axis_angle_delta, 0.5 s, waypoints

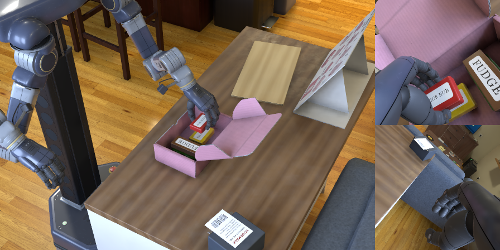R 328 -468 194, 17 2 -98, 98 9 17, 29, tips 15 25 124, 21 69 125, 4 69 125, -13 70 122, -27 72 109. L 517 34 82, -1 1 -100, -100 5 1, 45, tips 14 -16 124, 21 -76 126, 4 -76 126, -13 -77 122, -28 -72 109. Base. Camera 1216 -1128 1320, -40 62 -68, 86 51 -4

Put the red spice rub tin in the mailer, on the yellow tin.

right position: -0.1 0.1 0.1; gripper: 2.9; thumb: 0.0 0.0 0.0; index: 0.0 0.0 0.0; middle: -0.1 -0.1 0.0; little: 0.0 0.0 0.0
left position: 0.2 0.0 -3.8; rotation: -0.78 -0.63 0.03 0.4; gripper: 3.0; thumb: -0.1 -1.8 -0.3; index: 0.0 0.9 -0.1; middle: -0.1 0.6 -0.1; ring: 0.0 0.2 0.0; little: 0.0 0.0 0.0
